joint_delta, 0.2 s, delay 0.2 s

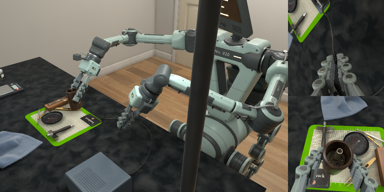R joints 81 68 -70 99 -112 63 43, 694 -369 111, 69 4 -72, -10 -98 -16, 49. L joints 81 16 -63 78 -103 78 -62, 675 -77 109, 28 -48 -83, -80 36 -48, 6. Torso joints 236. Camera 1125 486 644, -60 -61 -51, -71 70 -1

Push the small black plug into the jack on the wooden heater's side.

R478541530491658441342492 L460498525545500397397494
